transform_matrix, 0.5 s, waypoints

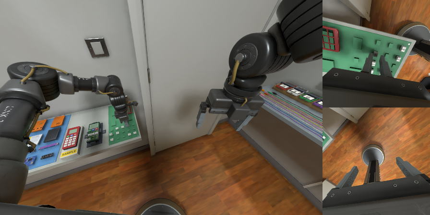R 354 -159 320, 0 0 -100, 0 -100 0, 110. L 552 261 37, -1 0 -100, -91 -41 1, 20. Camera 133 5 595, 72 5 -69, 7 -100 0
right matrix: 1.000 -0.001 0.001 0.354 -0.001 -1.000 0.002 -0.159 0.001 -0.002 -1.000 0.320; gripper: 0.110
left matrix: 0.410 -0.912 -0.006 0.552 -0.912 -0.410 0.000 0.261 -0.002 0.005 -1.000 0.037; gripper: 0.020

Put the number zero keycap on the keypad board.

right matrix: 1.000 0.000 0.001 0.353 0.000 -1.000 0.002 -0.158 0.001 -0.002 -1.000 0.320
left matrix: 0.410 -0.912 -0.001 0.554 -0.912 -0.410 -0.003 0.260 0.002 0.002 -1.000 0.032
